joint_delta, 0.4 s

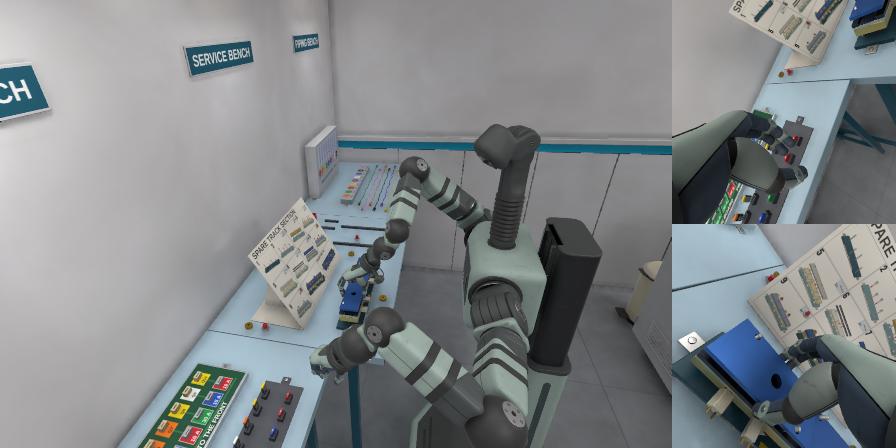R joints 133 3 62 114 62 6 18, 461 2 83, 0 -1 -100, 100 1 0, 53, tips 13 6 105, 20 72 106, 5 72 105, -8 36 47. L joints 146 84 63 112 78 -14 -83, 428 374 152, 0 0 -100, -90 43 0, 24, tips 13 -21 104, 19 -57 105, 5 -57 105, -8 -34 55. Torso joints 671. Base. Camera 234 893 842, 26 -84 -48, -96 -26 -6

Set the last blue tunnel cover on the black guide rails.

R484498493503496521504485t500523497i499489499m501488498r500500500 L500501500501500500500501t500500500i500500500m500500499r500500500
